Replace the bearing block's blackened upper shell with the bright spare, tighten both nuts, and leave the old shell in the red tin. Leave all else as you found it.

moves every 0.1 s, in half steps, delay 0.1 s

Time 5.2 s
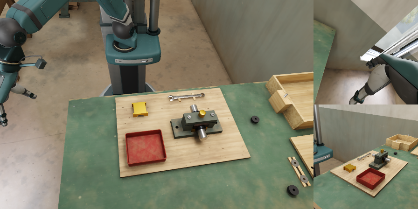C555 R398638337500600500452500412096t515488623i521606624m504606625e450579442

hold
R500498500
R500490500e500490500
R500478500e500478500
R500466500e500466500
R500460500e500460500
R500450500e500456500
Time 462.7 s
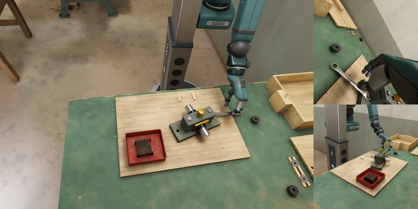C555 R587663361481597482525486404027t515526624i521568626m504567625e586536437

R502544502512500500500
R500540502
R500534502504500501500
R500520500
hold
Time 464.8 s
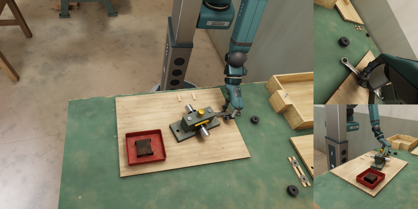C555 R587674361482598488525493403012t515533625i521558626m504560625e586544431

Rm500495500
Rt500507499i500495499m500500499
Rt501515496i499490498m500499499
Rt502522493i499486496m501497498
Ri499486495m501495497
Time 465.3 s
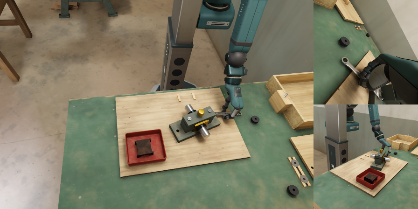C555 R587674361482598488525493403009t515534624i521558626m504558625e586544431

Ri499485494m500494497
Rm500493497
Ri499493497m500497499
hold
Rt501490503i500501502m500500502
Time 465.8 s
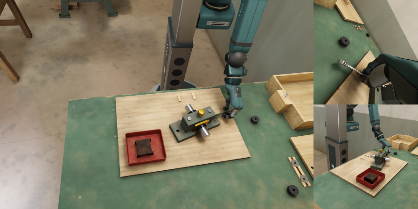C555 R587674361482598488525493403000t514545621i521550623m504553623e586544431

hold
Ri500499501m500499502
Rt501499501i500499500m500501501
Rt501510498i500495498m500498499
Rt502518494i499490495m500496497
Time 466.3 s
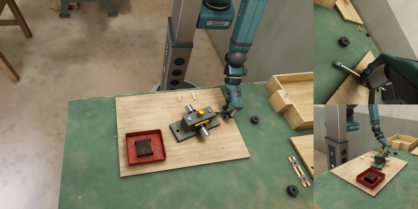C555 R587674361482598488525493403001t515536624i521551625m504553625e586544431

Rt502518493i499489495m500495497
Rt502514495m500496498
Rt502503499i500500499m500501500
Rt501494502i500505501m500503501
Rt501492502i500507501m500506501
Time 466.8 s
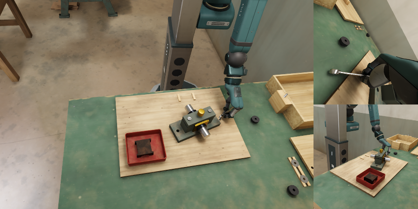C555 R587674361482598488525493403000t514544622i521550624m504551624e586544431

Rt501481502i501517501m500512501
Rt501486501i500515500m500512500
Rm500514500
Rt500496500i499505500m500507500
hold
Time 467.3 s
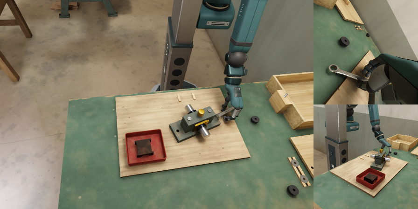C555 R587674361482598488525493403026t515526624i522567625m504567625e586544431

hold
hold
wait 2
R500482500
R504464501
R516446503500496500500
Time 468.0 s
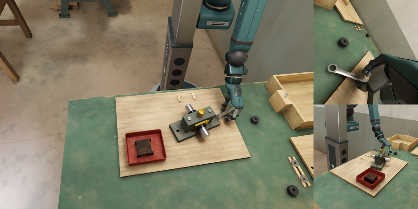C555 R587672361482598488525493403028t515525624i521568625m504569625e586543431

R532444503500492500500
R554458505498488502500
R574480508498482502500
R584492507498480502500
R586496508498480502500
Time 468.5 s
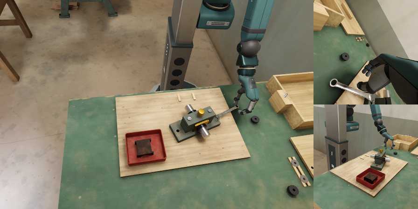C555 R600662363482597485535492407028t515525624i521568625m504569625e590536439

R588496508498480502500
R586496510498480502500
R578496508498482500500
R565496508498486500500
R539498506498492500500
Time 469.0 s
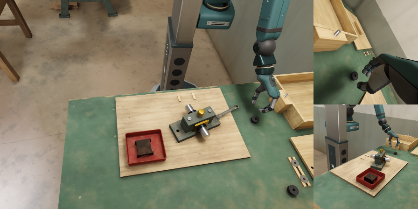C555 R620661364484597480550491414028t515525624i521568625m504569625e599535440

R518500503
R504500501
hold
B499500500
B491500500
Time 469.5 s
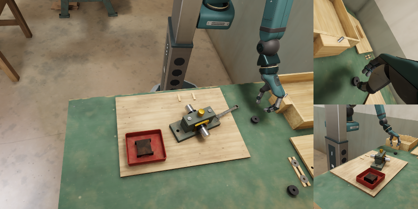C555 R623661365484597479553490415028t515525624i521568625m504569625e601536441

B477500500
B461500500
B450500500
B444500500
B446500500
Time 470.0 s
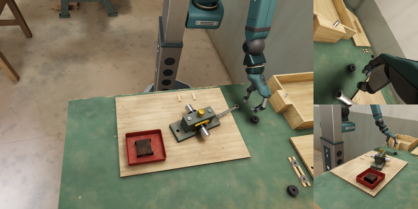C555 R606661364484597479552490415028t515525624i521568625m504569625e587536440

B454500500
B468500500
B484500500
hold
hold
